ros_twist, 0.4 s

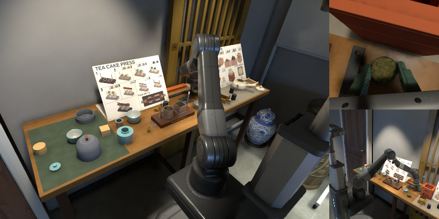R 600 -447 830, 14 -37 -92, -93 -36 0, 44. Base. Camera -210 476 1472, 64 -52 -56, -59 -81 7

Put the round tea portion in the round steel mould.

twist: {linear: {x: 0.001, y: 0.008, z: 0.030}, angular: {x: 0.01, y: 0.01, z: 0.02}}
gripper: {position: 0.034}
cmd_vel: {linear: {x: 0.000, y: 0.000}, angular: {z: 0.000}}
